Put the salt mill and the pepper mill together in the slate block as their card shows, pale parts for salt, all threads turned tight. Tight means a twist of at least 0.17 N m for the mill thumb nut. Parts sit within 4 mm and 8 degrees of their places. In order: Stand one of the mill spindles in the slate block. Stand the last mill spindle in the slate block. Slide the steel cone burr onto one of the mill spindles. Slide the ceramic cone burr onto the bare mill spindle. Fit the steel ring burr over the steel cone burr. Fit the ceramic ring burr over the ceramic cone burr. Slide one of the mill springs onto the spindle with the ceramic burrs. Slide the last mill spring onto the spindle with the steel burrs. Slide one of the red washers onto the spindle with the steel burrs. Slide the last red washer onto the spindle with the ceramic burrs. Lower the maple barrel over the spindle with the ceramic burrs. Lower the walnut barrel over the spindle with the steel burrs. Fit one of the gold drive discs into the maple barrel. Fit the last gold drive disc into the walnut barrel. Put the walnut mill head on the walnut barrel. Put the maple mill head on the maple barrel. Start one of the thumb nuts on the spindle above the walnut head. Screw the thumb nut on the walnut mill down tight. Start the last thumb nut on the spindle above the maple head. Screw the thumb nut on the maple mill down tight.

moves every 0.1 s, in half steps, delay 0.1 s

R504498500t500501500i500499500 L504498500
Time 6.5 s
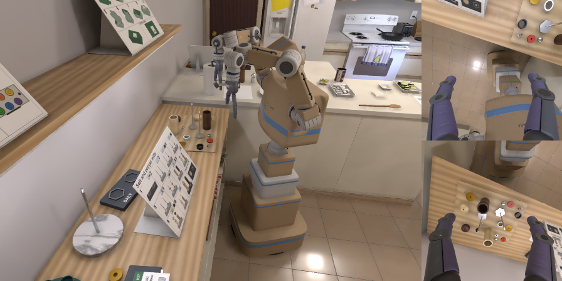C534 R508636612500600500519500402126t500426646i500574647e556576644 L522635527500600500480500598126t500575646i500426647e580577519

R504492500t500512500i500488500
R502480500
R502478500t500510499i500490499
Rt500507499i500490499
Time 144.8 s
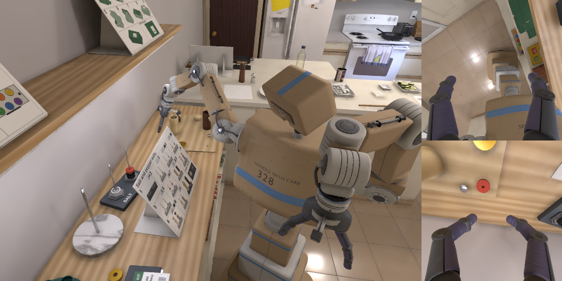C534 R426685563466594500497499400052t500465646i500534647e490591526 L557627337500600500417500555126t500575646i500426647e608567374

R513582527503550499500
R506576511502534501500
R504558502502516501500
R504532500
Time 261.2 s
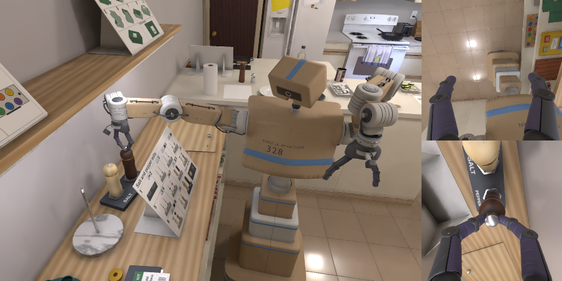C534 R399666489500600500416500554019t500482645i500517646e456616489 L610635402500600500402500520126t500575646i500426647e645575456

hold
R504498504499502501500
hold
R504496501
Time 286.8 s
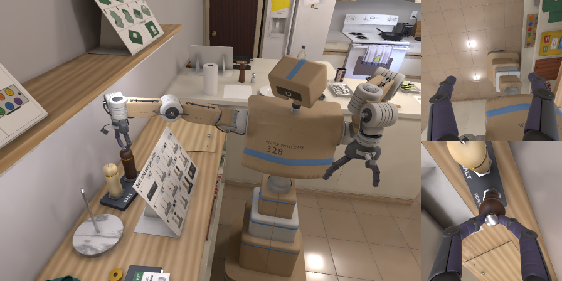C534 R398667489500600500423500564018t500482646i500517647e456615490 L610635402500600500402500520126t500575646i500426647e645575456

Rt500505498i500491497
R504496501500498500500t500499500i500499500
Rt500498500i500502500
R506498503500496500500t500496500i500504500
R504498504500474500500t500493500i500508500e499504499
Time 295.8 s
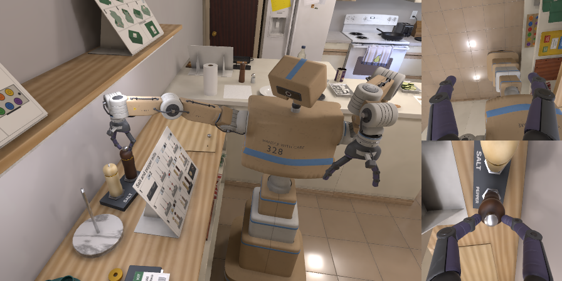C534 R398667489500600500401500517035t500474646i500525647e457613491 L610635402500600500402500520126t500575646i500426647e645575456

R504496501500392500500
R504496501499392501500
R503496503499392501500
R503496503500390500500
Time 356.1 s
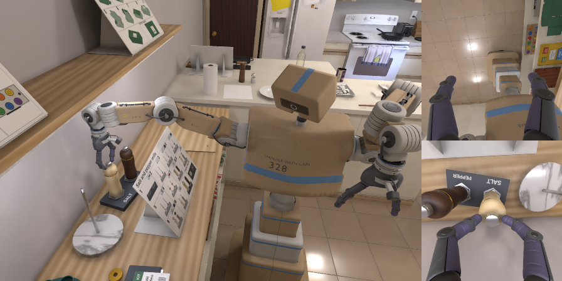C534 R389667461500600500487500401035t500474646i500526647e455607468 L608635373500600500402500520126t500575646i500426647e642574427

R504496501499392501500
R504496501499394501500
R503496503499392501500
R503496503500392500500
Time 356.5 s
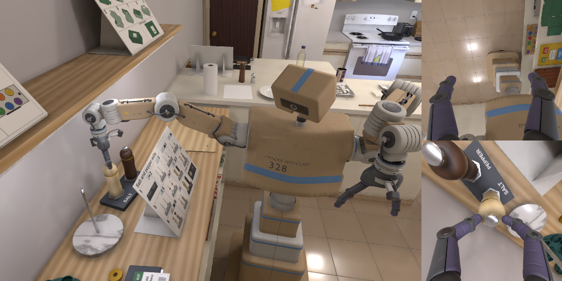C534 R389667461500600500560500420035t500474646i500526647e456604471 L608635373500600500402500520126t500575646i500426647e642574427

R504498504500392500500
R504498501499390501500
R504496501499392501500
R504496501500394500500
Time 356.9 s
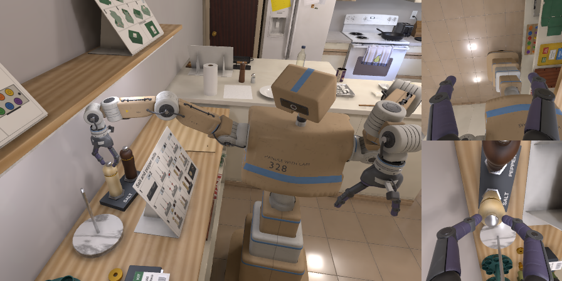C534 R389667461500600500599500483035t500474646i500526647e456604472 L608635373500600500402500520126t500575646i500426647e642574427

R503496503500390500500
R503496503499392501500
R504496504499392501500e482530516
R506496503500396500500
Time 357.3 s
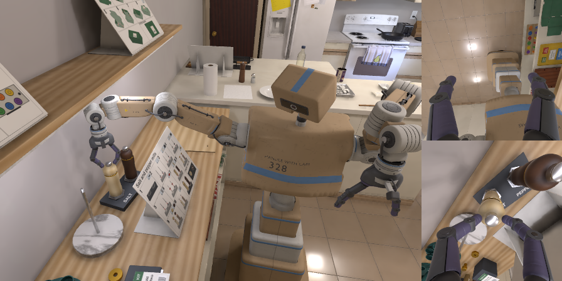C534 R389667461500600500583500556035t500474646i500526647e455606474 L608635373500600500402500520126t500575646i500426647e642574427

R504498504500406500500
R504498501499426499500
R504498501499458499500
hold
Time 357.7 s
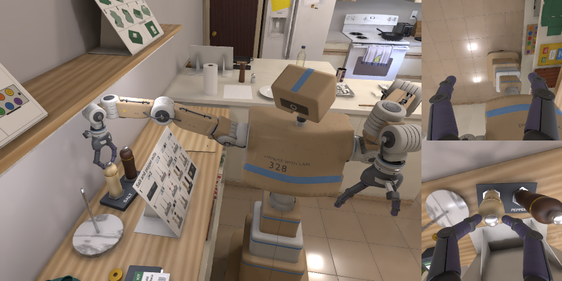C534 R388667461500600500535500594035t500474646i500526647e451612477 L608635373500600500402500520126t500575646i500426647e642574427

hold
hold
Rt500504500i500495500
R507496501
Rt500504500i500495500
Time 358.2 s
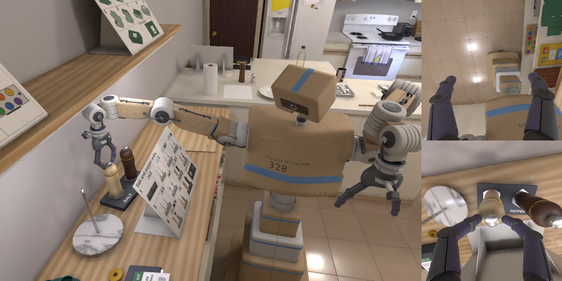C534 R389667461500600500533500594033t500475646i500525647e451613477 L608635373500600500402500520126t500575646i500426647e642574427

Rt500504500i500495500
Rt500504500i500495500
Rt500504500i500495500
Rt500499500i500499500
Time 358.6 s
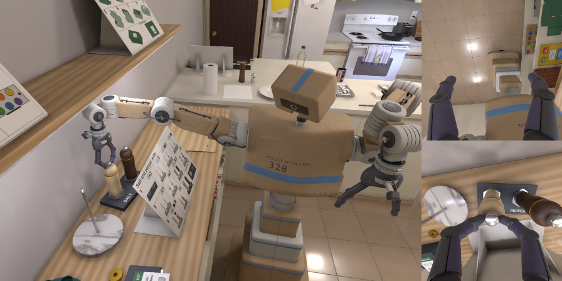C534 R389667461500600500533500594022t500480646i500519647e451613477 L608635373500600500402500520126t500575646i500426647e642574427

Rt500510497i500484494
Rt500520491i500470485
Rt500528485i500461476
R506496503500508500500t500527486i500462477
R506496503500522500500t500527486i500461477
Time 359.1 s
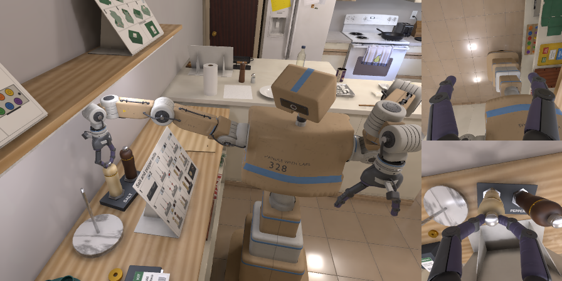C534 R389667461500600500533500594017t500483645i500516646e451613477 L608635373500600500402500520126t500575646i500426647e642574427

R506498503499542501500
R506498503499562501500
R506498503500580500500
R503498503500596500500
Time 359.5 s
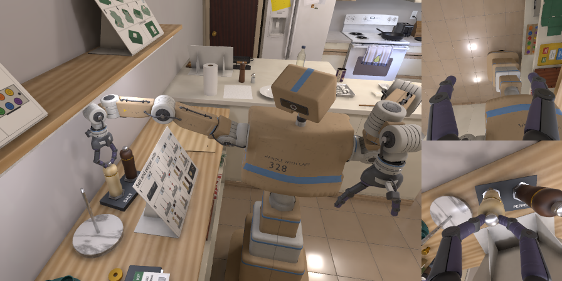C534 R389667461500600500557500582016t500483645i500516646e453610477 L608635373500600500402500520126t500575646i500426647e642574427

R503498503500604500500
R504498501500608500500
R504498501501610501500
R504498501501608501500
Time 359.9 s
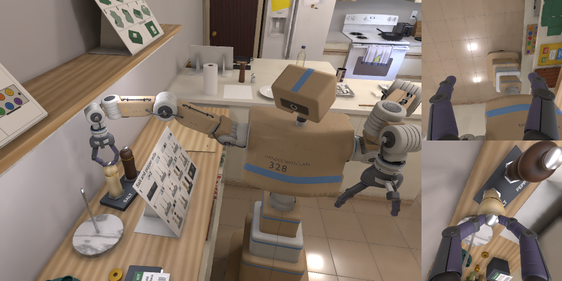C534 R389667461500600499597500524016t500483645i500516646e455605474 L608635373500600500402500520126t500575646i500426647e642574427

R504498504500606500500
R503498503500606500500
R503498503500608500500
R504498501501608499500
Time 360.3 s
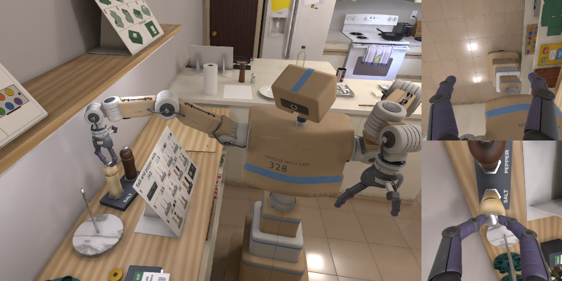C534 R389667461500600499587500450016t500483645i500516646e457603472 L608635373500600500402500520126t500575646i500426647e642574427

R504498501501606499500
R504498501500608500500
R504498501500600500500
R504498501500580500500
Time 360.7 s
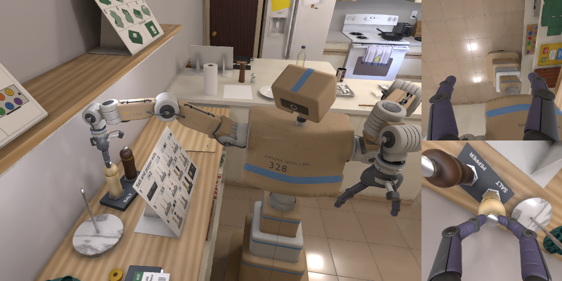C534 R389667461500600500528500404016t500483645i500516646e456605470 L608635373500600500402500520126t500575646i500426647e642574427

R504498501500552500500
R503498503501524501500
hold
hold
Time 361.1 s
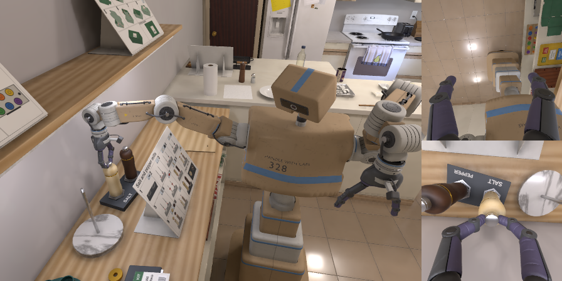C534 R389667461500600499487499401016t500483645i500516646e455606469 L608635373500600500402500520126t500575646i500426647e642574427

R506498503
hold
hold
hold
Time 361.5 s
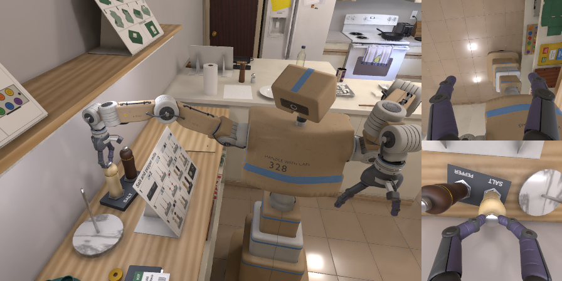C534 R389667461500600500487500401016t500483645i500516646e456606469 L608635373500600500402500520126t500575646i500426647e642574427

R504498501500520500500
R504498501500542500500
R503498503500554500500
R503498503500552500500
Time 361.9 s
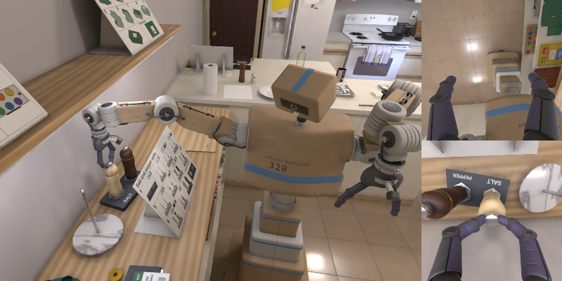C534 R389667461500600500474500403016t500483645i500516646e455607468 L608635373500600500402500520126t500575646i500426647e642574427

R506498503500534500500
hold
hold
R504498501
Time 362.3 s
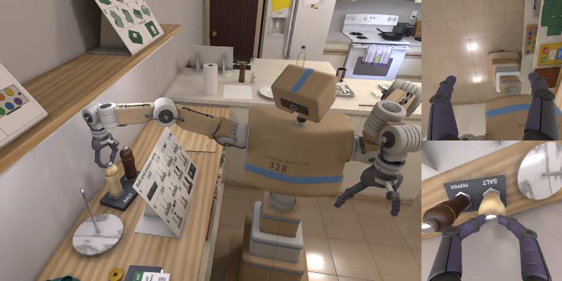C534 R389667461499600500451500413016t500483645i500516646e455608467 L608635373500600500402500520126t500575646i500426647e642574427

hold
hold
R504498501500514500500
R504498501500526500500
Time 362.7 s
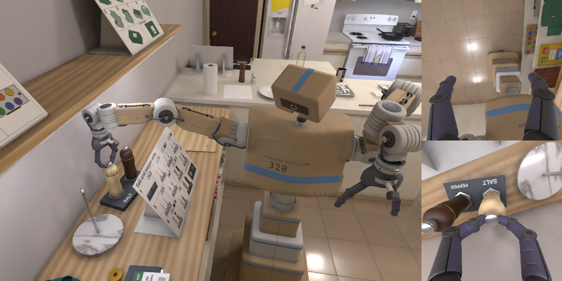C534 R389667461500600500451500413016t500483645i500516646e455608467 L608635373500600500402500520126t500575646i500426647e642574427

R506498503500522500500
hold
hold
R503498503500510500500
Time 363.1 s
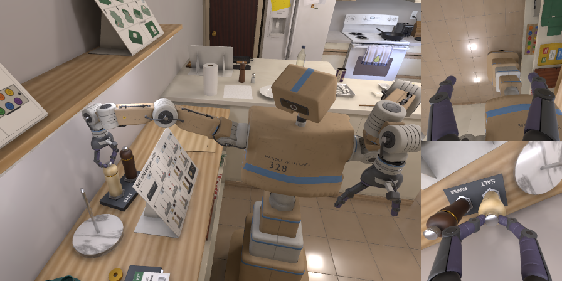C534 R389667461500600500442499419016t500483645i500516646e454609467 L608635373500600500402500520126t500575646i500426647e642574427

R504498501500516500500
R506498503500514500500
hold
hold
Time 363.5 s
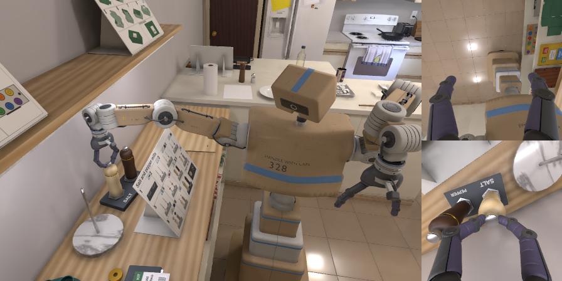C534 R389667461500600499436499423016t500483645i500516646e454610467 L608635373500600500402500520126t500575646i500426647e642574427

R504498501501508499500
R504498501501514499500
R504498501500512500500
hold
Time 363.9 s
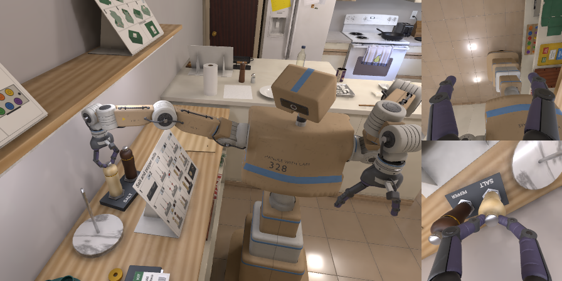C534 R389667461500600500432500426016t500483645i500516646e454611466 L608635373500600500402500520126t500575646i500426647e642574427

R506498503
hold
R506498503500504500500
R506498503500510500500
R506498503500516500500
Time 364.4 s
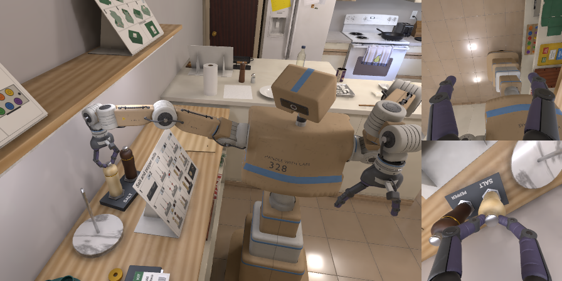C534 R389667461500600499430499428016t500483645i500516646e454610466 L608635373500600500402500520126t500575646i500426647e642574427

hold
hold
hold
R504498501501502499500t500514494i500479491
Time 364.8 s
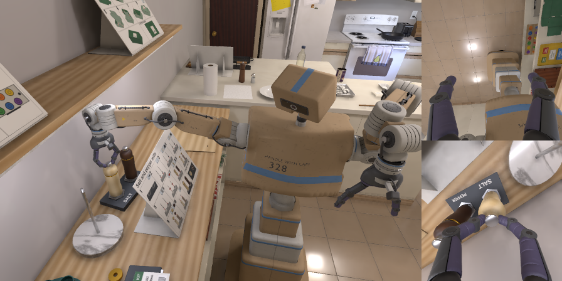C534 R389667461500600499426499433016t500483645i500516646e454611466 L608635373500600500402500520126t500575646i500426647e642574427

R504498501501504499500t500499500i500499500
Rt500498500i500502500
R506496503500500500500t500496500i500504500
R504488504t500490500i500511500
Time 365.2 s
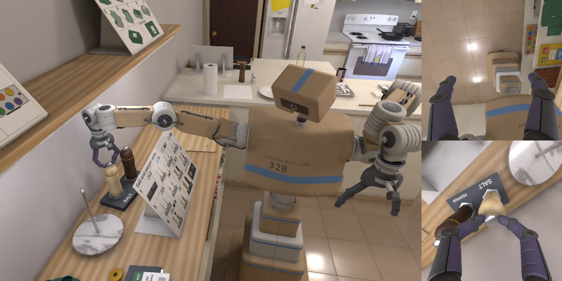C534 R389667461500600500425500434021t500480645i500518646e453612466 L608635373500600500402500520126t500575646i500426647e642574427

R504476501t500488500i500514500
R510464490t500492500
R518458473i500505500
R527464443t500499501
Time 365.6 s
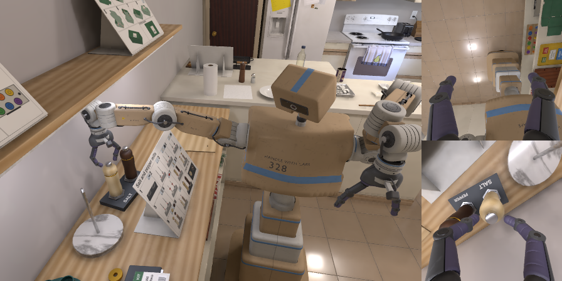C534 R389663460500600500425500433045t500469645i500531646e454611465 L608635373500600500402500520126t500575646i500426647e642574427

R537478422
R540488413
R537490419
R530490437
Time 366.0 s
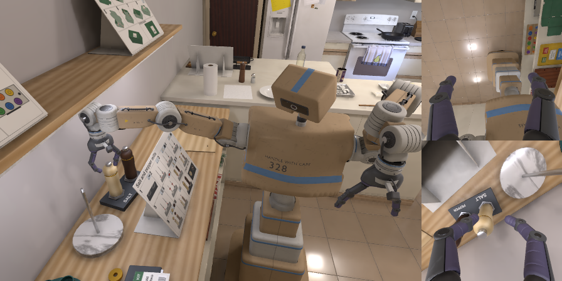C534 R396659443500600500425500433046t500469646i500531646e458607457 L608635373500600500402500520126t500575646i500426647e642574427

R522492460
R514494480
hold
hold
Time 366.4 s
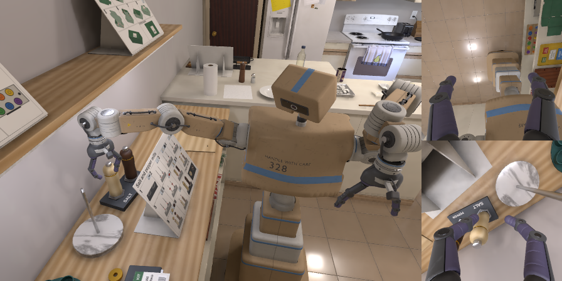C534 R399658436500600500425500433046t500469646i500531646e461607452 L608635373500600500402500520126t500575646i500426647e642574427

hold
hold
hold
hold
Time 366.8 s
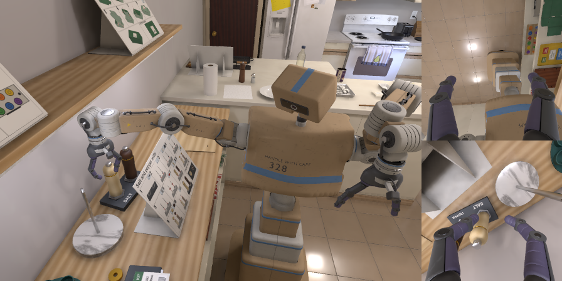C534 R399658436500600500425500433046t500469646i500531646e461607452 L608635373500600500402500520126t500575646i500426647e642574427

hold
hold
hold
hold
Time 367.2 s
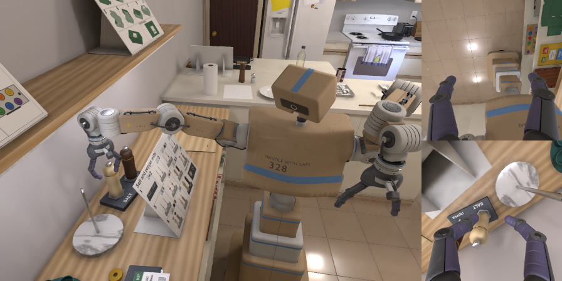C534 R399658436500600500425500433046t500469646i500531646e461607452 L608635373500600500402500520126t500575646i500426647e642574427

done
